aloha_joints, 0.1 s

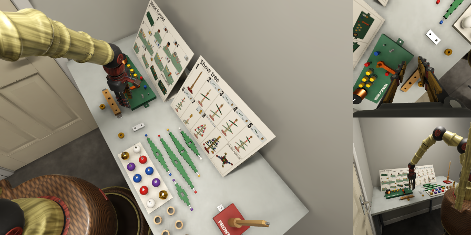R joints -25 15 38 89 0 37 -93, 530 239 90, 0 0 -100, -88 -48 -1, 36. Torso joints 244. Base. Camera 350 -272 877, 32 33 -89, 73 -69 1
[-0.443, 0.258, 0.667, 1.558, 0.003, 0.648, -1.627, 0.27, 0.244, 0.000, 0.000, 0.000]

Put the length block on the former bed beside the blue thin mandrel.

[-0.379, 0.206, 0.697, 1.630, -0.008, 0.608, -2.044, 0.27, 0.244, 0.000, 0.000, 0.000]
